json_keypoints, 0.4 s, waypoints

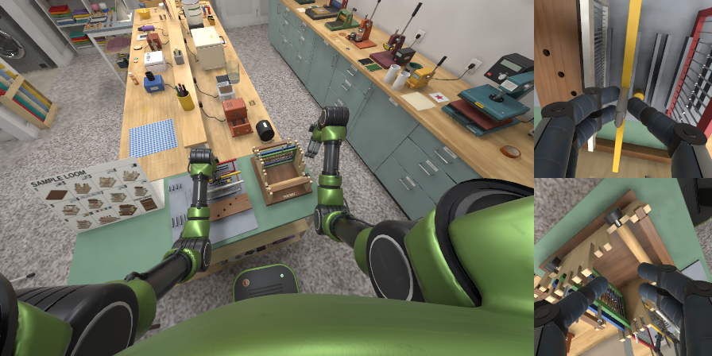R 593 -295 265, -7 22 -97, -92 36 15, 30, tips 0 -24 146, 12 23 147, -12 23 147. L 613 153 125, -8 -10 -99, 98 18 -10, 6, tips 0 12 146, 12 -11 146, -12 -11 147. Base. Camera 102 -12 899, 51 -9 -85, -17 -99 0
{"right": {"points": [601.0, -320.9, 381.5, 616.0, -303.6, 261.1, 570.2, -285.4, 268.3], "thumb": [0.0, -23.9, 145.8], "index": [11.5, 23.0, 146.7], "middle": [-11.5, 23.1, 146.7]}, "left": {"points": [623.2, 164.8, 243.6, 626.0, 155.1, 123.3, 600.6, 150.4, 125.9], "thumb": [0.0, 12.2, 145.6], "index": [11.5, -11.1, 146.5], "middle": [-11.5, -10.7, 147.2]}, "base": [0.0, 0.0, 0.000]}

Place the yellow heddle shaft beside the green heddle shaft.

{"right": {"points": [601.2, -320.9, 381.4, 616.0, -303.6, 261.0, 570.5, -285.5, 268.2], "thumb": [0.0, -23.8, 146.0], "index": [11.5, 23.1, 146.6], "middle": [-11.5, 23.2, 146.6]}, "left": {"points": [623.2, 164.8, 243.6, 623.1, 154.6, 123.6, 603.5, 150.9, 125.6], "thumb": [0.0, -16.5, 127.7], "index": [11.5, 11.7, 134.9], "middle": [-11.5, 13.1, 134.7]}, "base": [0.1, -0.1, 0.000]}
